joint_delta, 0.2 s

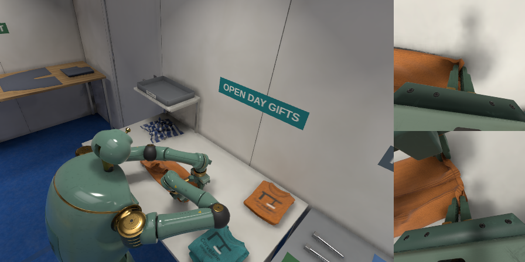R joints 113 35 -99 135 -151 107 70, 473 -113 20, 43 -1 -90, -5 -100 -1, 6. L joints 98 -13 -72 56 107 -121 -74, 588 -104 16, 9 -1 -100, -2 -100 0, 7. Torso joints 152. Base. Camera -35 -726 997, 56 61 -56, 76 -65 5

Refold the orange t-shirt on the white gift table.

R499501498497501499497501 L499499499498497503500501 B500500500
